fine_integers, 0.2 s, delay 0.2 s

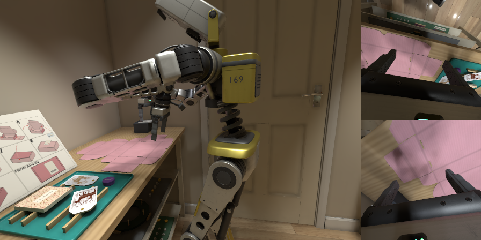R 509 -109 947, 3 2 -100, -7 100 2, 110. L 261 108 931, 20 6 -98, -31 95 0, 110. Base. Camera -211 703 1141, 50 -84 -20, -86 -50 -6
50887,-10861,94693,-1156,31101,318,11000,26149,10825,93115,-4541,29008,429,11000,0,0,0

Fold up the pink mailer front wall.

49789,-3524,96282,-4395,30341,1215,11000,26137,10830,93077,-4540,29012,426,11000,0,0,-5
